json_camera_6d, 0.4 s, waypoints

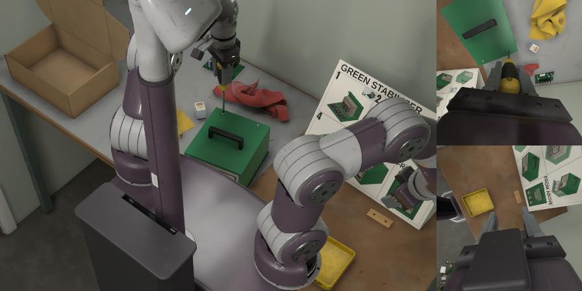R 414 110 1506, -15 21 97, 75 -61 25, 54. L 12 -191 1781, 0 64 77, -52 -65 55, 33. Base. Camera 2313, 0 -65 -76
{"right": {"position": [0.414, 0.110, 1.506], "rotation": [-0.641, -0.765, 0.062, 0.752, -0.610, 0.250], "gripper": 0.054}, "left": {"position": [0.012, -0.191, 1.781], "rotation": [-0.853, 0.402, -0.332, -0.522, -0.655, 0.547], "gripper": 0.033}, "base": [0.000, 0.000, 0.000]}

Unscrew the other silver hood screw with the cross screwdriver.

{"right": {"position": [0.413, 0.110, 1.506], "rotation": [-0.641, -0.765, 0.062, 0.752, -0.610, 0.251], "gripper": 0.054}, "left": {"position": [0.014, -0.188, 1.781], "rotation": [-0.079, 0.762, -0.643, -0.997, -0.053, 0.060], "gripper": 0.000}, "base": [0.000, 0.000, 0.000]}
